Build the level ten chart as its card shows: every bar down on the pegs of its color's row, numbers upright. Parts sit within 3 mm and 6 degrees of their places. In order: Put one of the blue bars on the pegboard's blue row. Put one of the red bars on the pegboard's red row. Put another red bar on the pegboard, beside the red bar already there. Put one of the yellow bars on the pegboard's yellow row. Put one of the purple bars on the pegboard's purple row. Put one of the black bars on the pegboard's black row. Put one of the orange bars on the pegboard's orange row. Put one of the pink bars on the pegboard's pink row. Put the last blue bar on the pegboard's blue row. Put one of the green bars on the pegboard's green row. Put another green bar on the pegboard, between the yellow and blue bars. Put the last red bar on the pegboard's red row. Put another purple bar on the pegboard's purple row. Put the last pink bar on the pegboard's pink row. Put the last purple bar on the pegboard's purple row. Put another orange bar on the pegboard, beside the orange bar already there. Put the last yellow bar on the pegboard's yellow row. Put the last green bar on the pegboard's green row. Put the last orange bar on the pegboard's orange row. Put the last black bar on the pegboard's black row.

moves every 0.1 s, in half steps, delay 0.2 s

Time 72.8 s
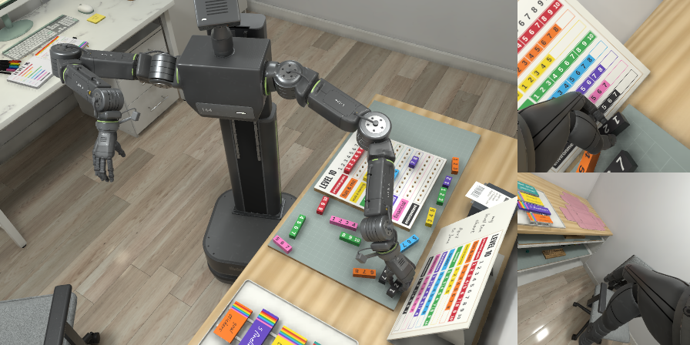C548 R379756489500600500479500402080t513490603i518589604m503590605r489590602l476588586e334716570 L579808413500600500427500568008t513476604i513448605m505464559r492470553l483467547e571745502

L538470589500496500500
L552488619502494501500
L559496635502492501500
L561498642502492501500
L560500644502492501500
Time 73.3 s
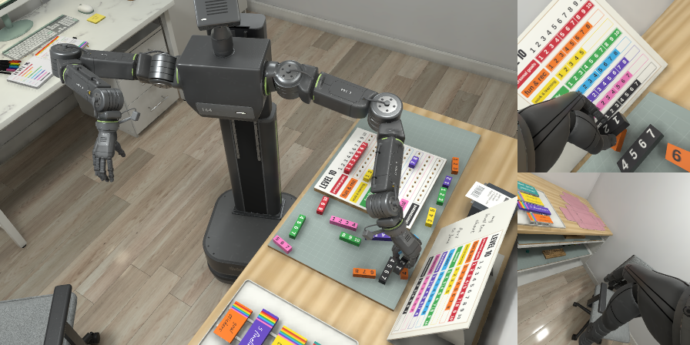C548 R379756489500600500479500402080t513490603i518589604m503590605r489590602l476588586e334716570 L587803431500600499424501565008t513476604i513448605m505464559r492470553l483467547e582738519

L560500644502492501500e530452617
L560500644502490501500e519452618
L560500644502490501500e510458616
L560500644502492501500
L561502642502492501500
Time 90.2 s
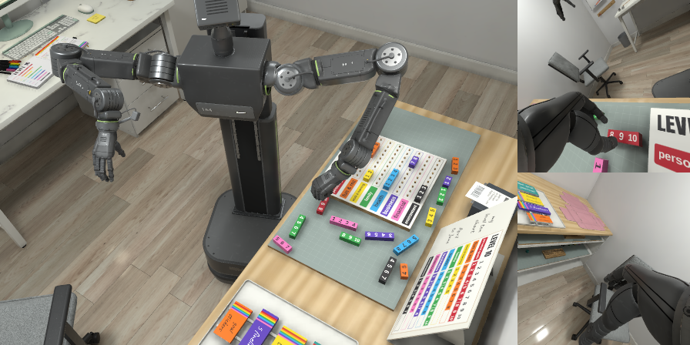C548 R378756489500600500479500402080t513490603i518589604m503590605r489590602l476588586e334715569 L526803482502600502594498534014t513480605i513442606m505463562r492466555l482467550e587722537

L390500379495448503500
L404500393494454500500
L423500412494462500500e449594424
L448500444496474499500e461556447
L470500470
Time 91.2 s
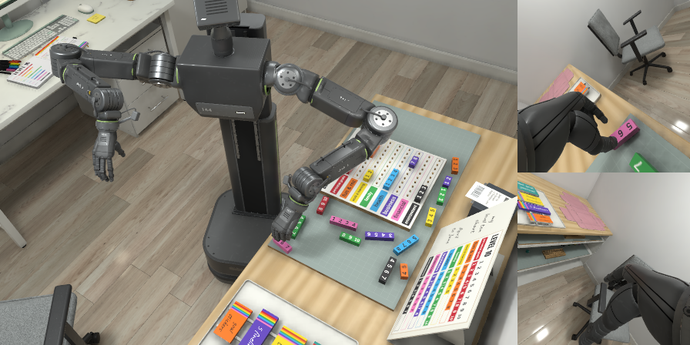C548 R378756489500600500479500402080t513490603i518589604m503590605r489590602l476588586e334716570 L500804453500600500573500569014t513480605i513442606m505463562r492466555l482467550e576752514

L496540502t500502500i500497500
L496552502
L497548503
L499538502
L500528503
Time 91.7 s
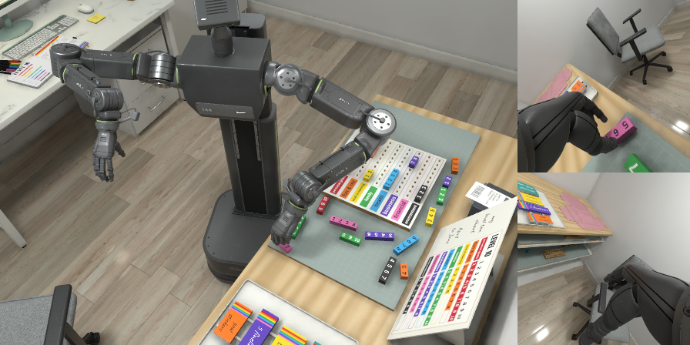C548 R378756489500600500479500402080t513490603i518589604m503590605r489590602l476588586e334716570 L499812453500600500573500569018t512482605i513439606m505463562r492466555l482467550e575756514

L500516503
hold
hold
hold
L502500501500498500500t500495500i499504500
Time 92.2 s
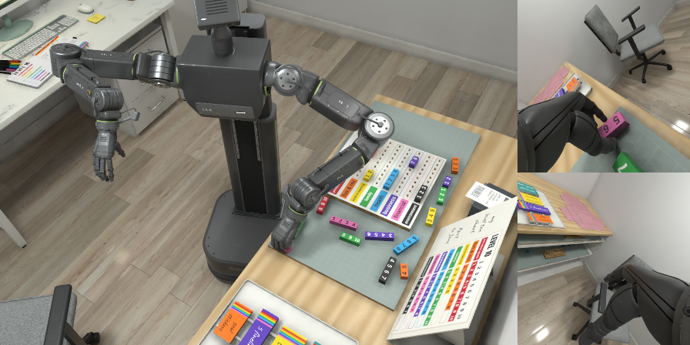C548 R378756489500600500479500402080t513490603i518589604m503590605r489590602l476588586e334716570 L499816453500600500573500569018t512482605i513439606m505463562r492466555l482467550e575757514

Lt500493500i499506500
L502502501i500506500
Li500505500
Lt500494498i501507498m500500499
Lt501491497i502510497m500500497r500500497l500500498
Ll501500498
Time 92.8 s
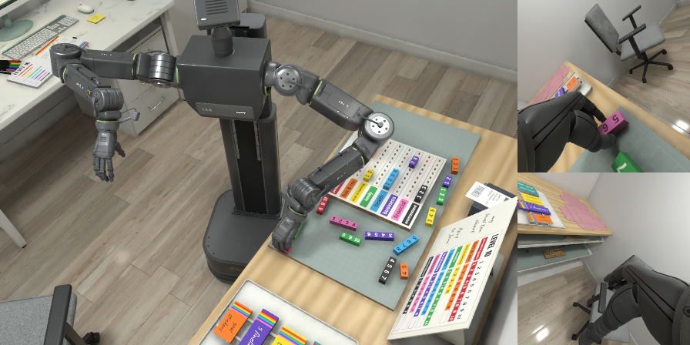C548 R378756489500600500479500402080t513490603i518589604m503590605r489590602l476588586e334716570 L499816453500600500572500569008t512475605i513446606m505463562r492466555l482467550e575758514

Lt501491498i501508498m500500497
Lm500500497r500500498l501499498
Lr500502499
hold
Ll500500499
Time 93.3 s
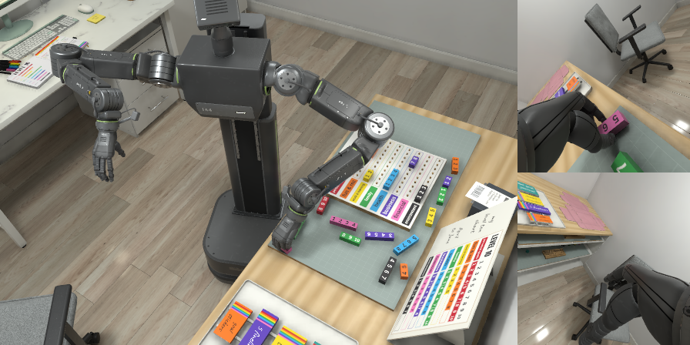C548 R378756489500600500479500402080t513490603i518589604m503590605r489590602l476588586e334716570 L499816453500600500572500569007t513474604i513446605m505463558r492466552l483466547e575758514

Lr500501500
Lr500501500
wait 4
L499500502
hold
hold
hold
L500476503
L503452503
L508436506499498502500
L521436512500492500500
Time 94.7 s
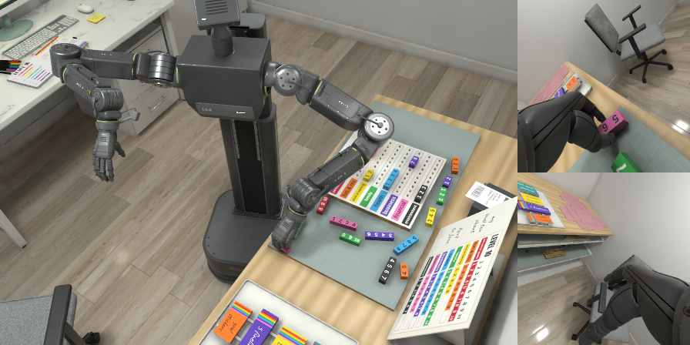C548 R378757489500600500479500402080t513490603i518589604m503590605r489590602l476588586e334716570 L499814453500600500572500569007t513474604i513446605m505463557r492469552l482466546e575756514

L552452531500478500500
L589470549500462500500
L618486565500450500500
L631494574500442500500
L639496577502440501500
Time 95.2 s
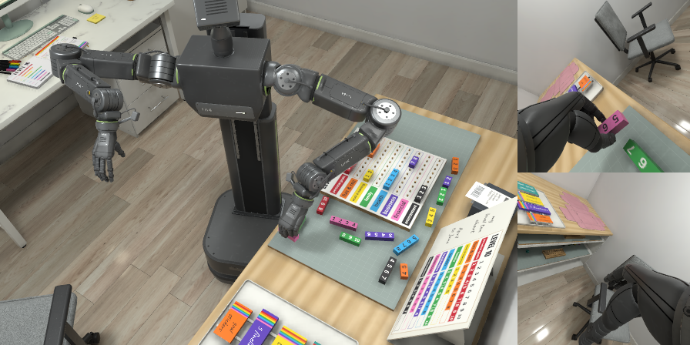C548 R378757489500600500479500402080t513490603i518589604m503590605r489590602l476588586e334716570 L510804459500600499561500580007t513474604i513446605m505463557r492469552l482466546e584741524

L639498577502440501500e506368589
L640498579502440501500e495394593
L640500579500438500500
L642500580501438498500
L642500580501438498500
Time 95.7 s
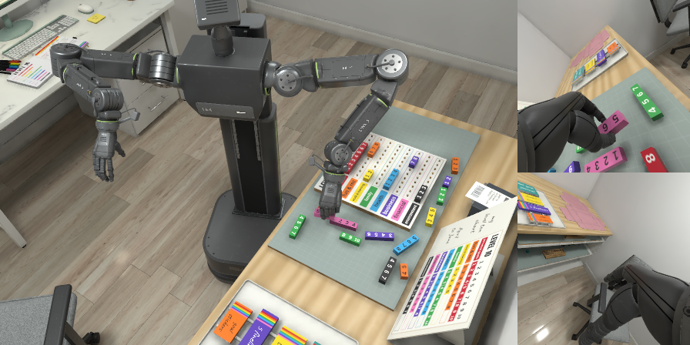C548 R378757489500600500479500402080t513490603i518589604m503590605r489590602l476588586e334716570 L540803475500600499520501598007t513474604i513446605m505463557r492469552l482466546e586713545

L643500578501438498500
L642502577501438498500
L642502577501438498500
L643500578501438498500
L643500578500438500500
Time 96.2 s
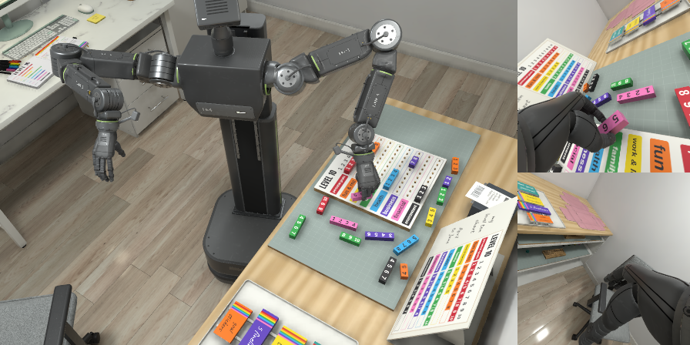C548 R378756489500600500479500402080t513490603i518589604m503590605r489590602l476588586e334715570 L574803493500600499469500595007t513474604i513446605m505463557r492469552l482466546e582705565

L643500578500438500500
L642504577501438498500
L639508574501440498500
L622512566501448498500
L598514554501456498500
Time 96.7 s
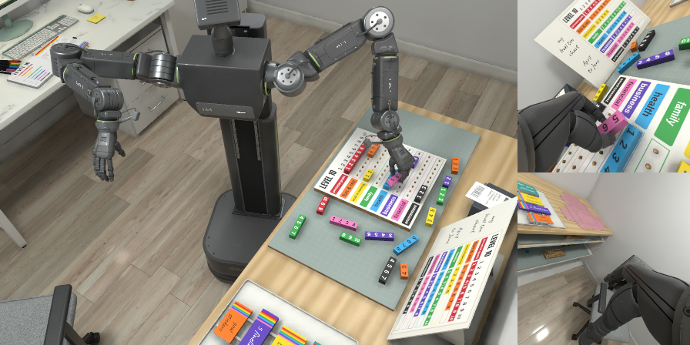C548 R378756489500600500479500402080t513490603i518589604m503590605r489590602l476588586e334716570 L602804508499600499433500574007t513474604i513446605m505463557r492469552l482466546e578703574

L565510534501472498500
L537508518501484498500
hold
hold
hold
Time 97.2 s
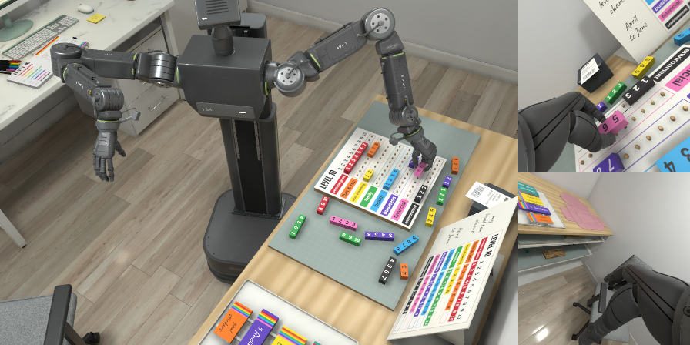C548 R379756489500600500479500402080t513490603i518589604m503590605r489590602l476588586e334716570 L619806517499600499417500555007t513474604i513446605m505463557r492469552l482466546e579704573

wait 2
L499500502501498498500
L497502503
L496506505500498500500
L497510503
L499512504
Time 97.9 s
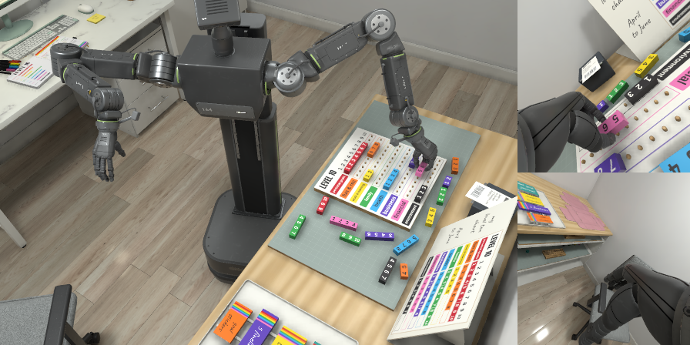C548 R379756489500600500479500402080t513490603i518589604m503590605r489590602l476588586e334715570 L619806517500600500416500554007t513474604i513446605m505463557r492469552l482466546e579705574

L500512503
L499514502
L499514502
L499514502
L500512500
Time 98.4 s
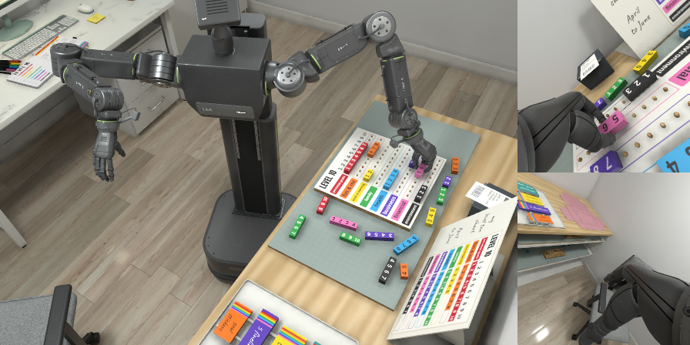C548 R379756489500600500479500402080t513490603i518589604m503590605r489590602l476588586e334715570 L619810518500600500416500554007t513474604i513446605m505463557r492469552l482466546e580708574

L500512500
hold
hold
L499500502i501508498r500501501
Lt500496499i500504499
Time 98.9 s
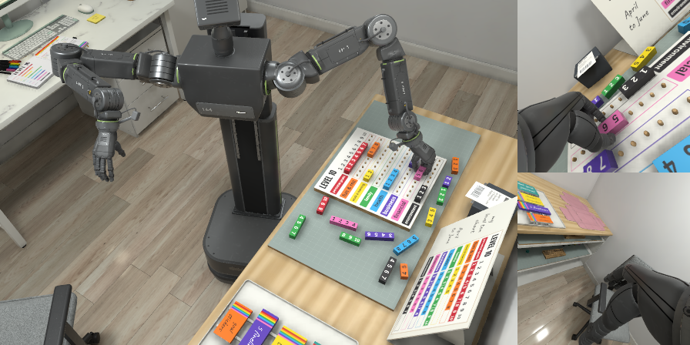C548 R378756489500600500479500402080t513490603i518589604m503590605r489590602l476588586e334715570 L619812518500600500416500554007t513474604i513446605m505463557r492469552l482466546e581710574

Lt500501500i501500500r500499500
L502498501i500499500r500499499
L502494501t500502500i500499500
L500490500t500502500i500498500
L500486500t500503500i500497500
L499478502t500504500i500497500
L500468500m500500502r500499501l500500501
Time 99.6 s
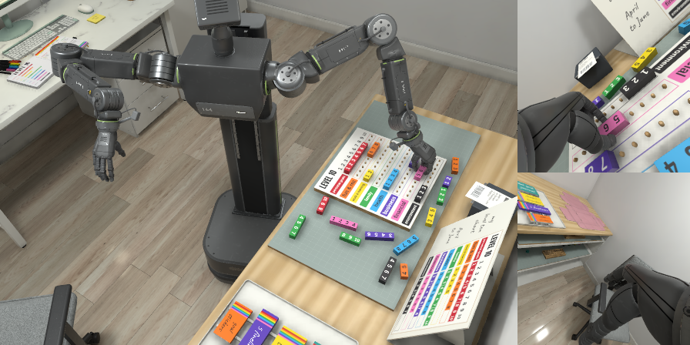C548 R379756489500600500479500402080t513490603i518589604m503590605r489590602l476588586e334715570 L619810517500600500416500554012t513478605i513443606m505463557r492469552l482466546e581709574

L497460495l500501503
L491462482500502500500m500499503
L480474449500508500500m500500502r500500501l500501503
L468486413500516500500m500500502r500500501
L459496384500522500500
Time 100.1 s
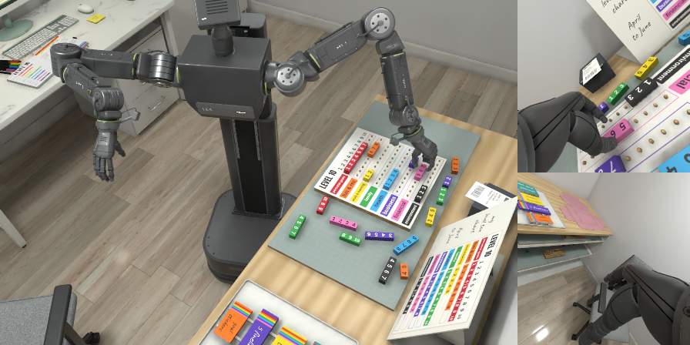C548 R379756489500600500479500402080t513490603i518589604m503590605r489590602l476588586e334715569 L618803514500600500417500555016t512480605i513441606m505463560r492468553l482467548e579702572

L453500369500524500500m500500502r500499501l500500501
L450500364500524500500
L448500363500524500500
L448498363497524500500r499499501
L448498363497524500500
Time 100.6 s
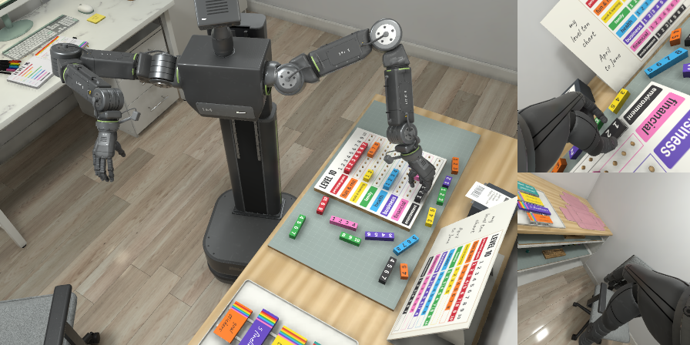C548 R379756489500600500479500402080t513490603i518589604m503590605r489590602l476588586e334715569 L608803487500600501427499569016t512481605i513441606m506463562r492467554l482467550e584706555

L450500364497522500500
L453500366498522499500
L457502383497520500500
L465502405497518500500
L478500440
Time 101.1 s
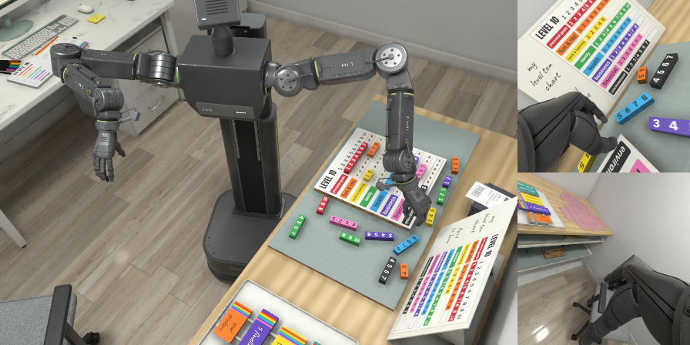C548 R379756489500600500479500402080t513490603i518589604m503590605r489590602l476588586e334715570 L596804455500600501441499581016t512481605i513441606m506463562r491466555l482467550e586718539

L489500467498506499500
hold
hold
hold
hold
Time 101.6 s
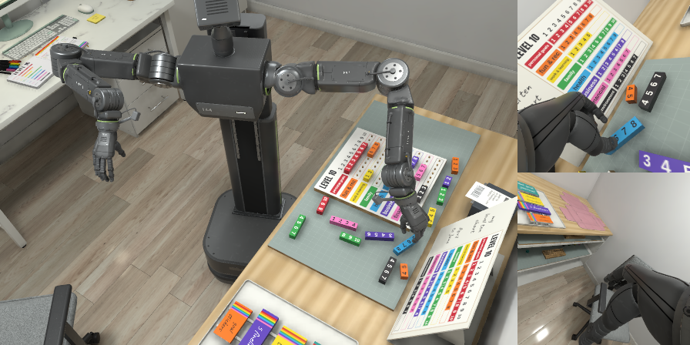C548 R379756489500600500479500402080t513490603i518589604m503590605r489590602l476588586e334716570 L594804449500600500444500583016t512481605i513441606m506463562r491466555l482467550e587725535

hold
hold
L500496503
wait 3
L497518503t500502500i500498500
L497538503
L497550503t500501500
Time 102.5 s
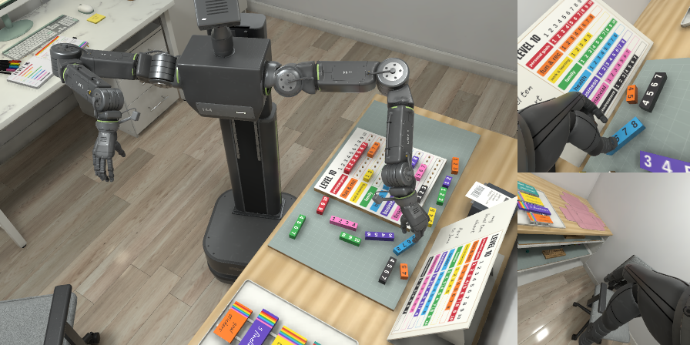C548 R379756489500600500479500402080t513490603i518589604m503590605r489590602l476588586e334716570 L594804449500600500444500583016t512481605i513441606m506463562r491466555l482467550e587725535

L497548503
L499538504
L499526504
L499512502
L499504502
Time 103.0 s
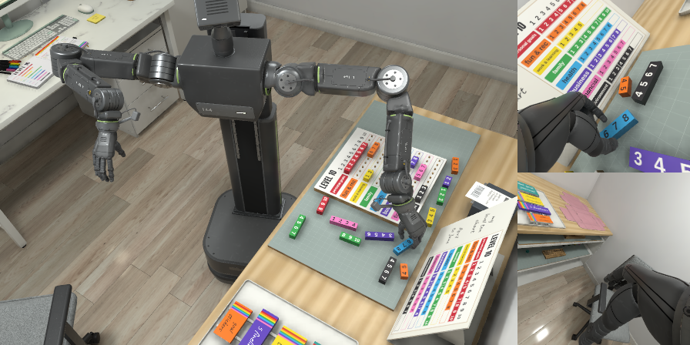C548 R379756489500600500479500402080t513490603i518589604m503590605r489590602l476588586e334716570 L594814449500600500444500583018t512482605i513439606m506463562r491466555l482467550e586729532

hold
hold
L499500502t500494500i500506500
hold
L499502502i500506500
Lt500496500i500505500
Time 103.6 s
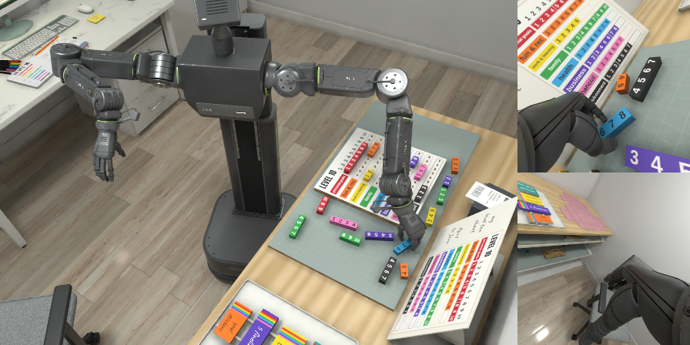C548 R379756489500600500479500402080t513490603i518589604m503590605r489590602l476588586e334716570 L594815449500600500444500583014t512479605i513442606m506463562r491466555l482467550e586730532

Lt500499499i500503499
L500500503t501495499i501507498m500500499r500500499l500500499
Lt501492498i501509497m500500497r500500497l501500498
hold
Lm500500497l501500498
Lr500502499
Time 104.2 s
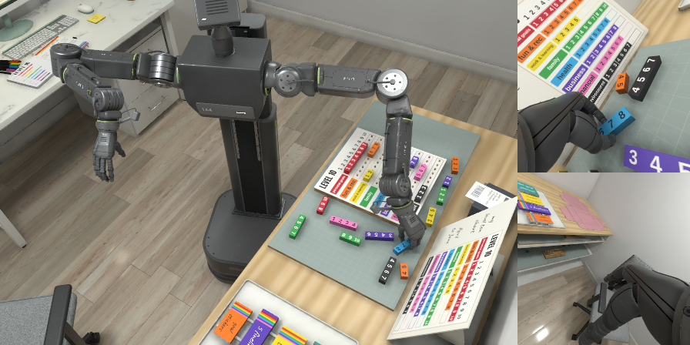C548 R379756489500600500479500402080t513490603i518589604m503590605r489590602l476588586e334716570 L594816449500600500444500583008t513476604i513447605m506463560r491467553l482467548e586730532

hold
hold
Lr500501500
Lr500501500
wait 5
L499476502
L499452502500502500500
L499434507498506499500
L501434517498516499500
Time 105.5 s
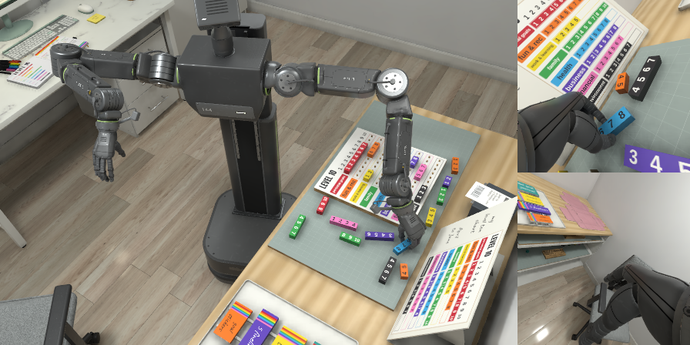C548 R379756489500600500479500402080t513490603i518589604m503590605r489590602l476588586e334716570 L594814449500600500444500583008t513476604i513447605m506463558r492469552l483467547e586729532

L505452544500540500500
L507472566502562501500
L508488572502566501500
L510492563500558500500e489444519
L512494552498548499500e502490541
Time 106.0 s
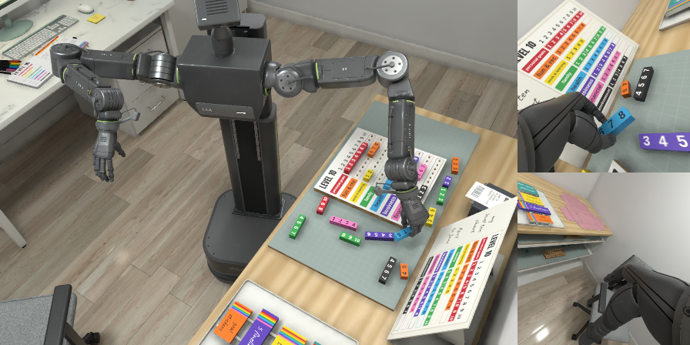C548 R379756489500600500479500402080t513490603i518589604m503590605r489590602l476588586e334716570 L595804457500600501467499595008t513476604i513447605m506463558r492469552l483467547e585714539

L510496547498544499500e514534567
L508500553499550502500e517558585
L506500565500564503500e513568587
L507500576500576503500e508570577
L508500587502588501500
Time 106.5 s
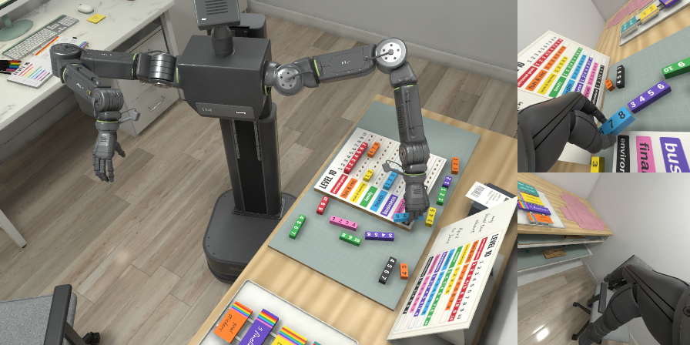C548 R379756489500600500479500402080t513490603i518589604m503590605r489590602l476588586e334716570 L597803470501600500510500600008t513476604i513447605m506463558r492469552l483467547e587718553

L508500596500596500500
L511500606500602500500
L514500608502604501500
L516500612502606501500e501512498
L517498611503606500500e501498493
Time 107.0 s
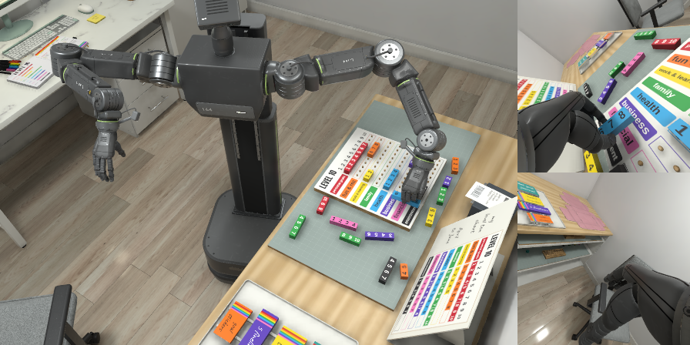C548 R379756489500600500479500402080t513490603i518589604m503590605r489590602l476588586e334715570 L599803490501600499572500569008t513476604i513447605m506463558r492469552l483467547e587729564

L517498608503602500500e501478483
L515498601504598498500e502446460
L515500601504596498500e499418439
L513504602504598498500e494414432
L513508597504594498500e491434448
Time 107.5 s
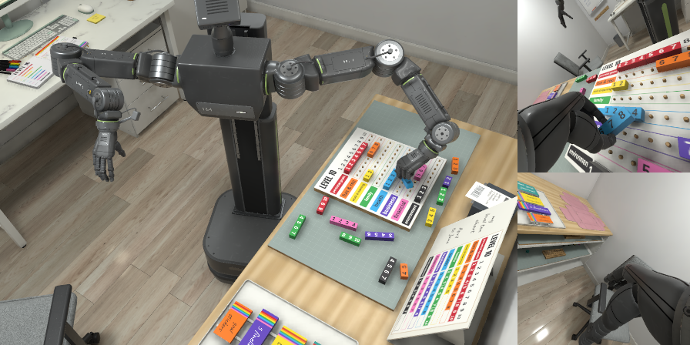C548 R379756489500600500479500402080t513490603i518589604m503590605r489590602l476588586e334715570 L602803510500600498600500508008t513476604i513447605m506463558r492469552l483467547e587722560

L512510586503582500500e493462471
L510508566503562500500
L507506542504538498500
L505502522504520498500
hold
